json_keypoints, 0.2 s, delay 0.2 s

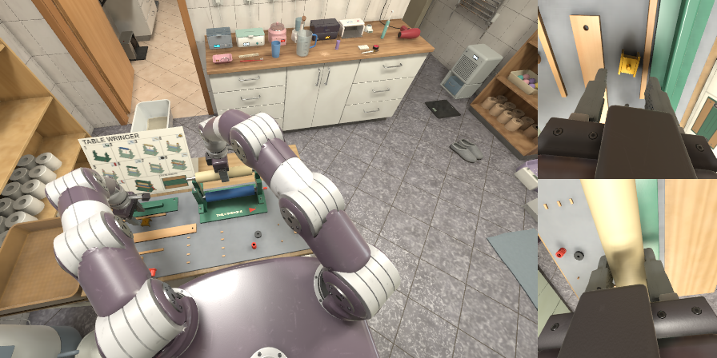R 529 64 1108, -1 0 -100, 100 1 -1, 41. L 491 444 954, 0 0 -100, 99 -16 0, 50. Base. Camera 15 -10 1808, 55 -10 -83, -18 -98 0
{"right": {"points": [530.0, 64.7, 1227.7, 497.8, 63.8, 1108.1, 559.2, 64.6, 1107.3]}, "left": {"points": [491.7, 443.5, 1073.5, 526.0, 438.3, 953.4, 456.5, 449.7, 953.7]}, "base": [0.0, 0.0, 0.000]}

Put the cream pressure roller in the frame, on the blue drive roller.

{"right": {"points": [529.9, 64.2, 1203.8, 503.4, 63.4, 1084.0, 554.7, 64.0, 1083.6]}, "left": {"points": [491.7, 443.7, 1073.6, 526.0, 438.4, 953.4, 456.5, 449.8, 953.8]}, "base": [0.1, -0.1, 0.000]}
